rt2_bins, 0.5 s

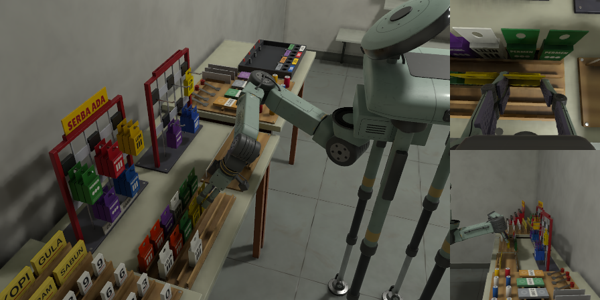R 650 224 838, 50 -5 -87, -10 -100 0, 54. Base. Camera 368 1159 1729, 18 -79 -59, -97 -23 0

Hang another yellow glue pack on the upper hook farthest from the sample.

0 128 127 145 128 128 128 153 128 128 128
